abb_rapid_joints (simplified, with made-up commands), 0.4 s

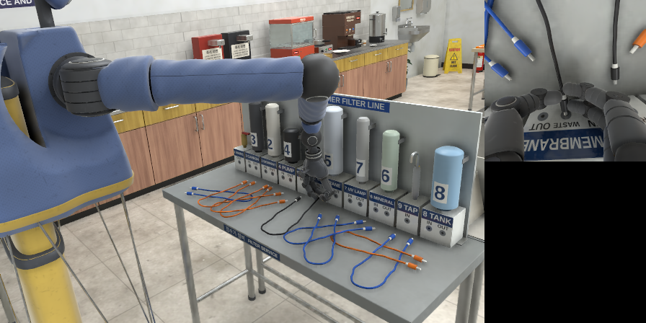R joints 89 37 -116 90 -58 -8 56, 844 -261 38, 15 1 -99, 6 100 2, 4, tips 0 -16 158, 15 5 160, -15 14 159. Torso joints 858. Camera -225 -1323 788, 52 77 -36, 81 -59 -8
MoveAbsJ [89.0,37.3,-116.1,90.0,-57.8,-7.7,56.0], v10, fine, tool0;
g_MoveTo 3.6;
Set_thumb [0.0,-16.3,158.5];
Set_index [15.2,5.3,159.9];
Set_middle [-15.2,14.3,159.4];
Set_torso [858.4];

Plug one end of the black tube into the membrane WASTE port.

MoveAbsJ [88.9,36.6,-115.8,88.5,-57.9,-7.0,55.4], v30, fine, tool0;
g_MoveTo 0.0;
Set_thumb [0.0,-12.5,156.4];
Set_index [15.2,2.4,157.9];
Set_middle [-15.2,10.7,158.3];
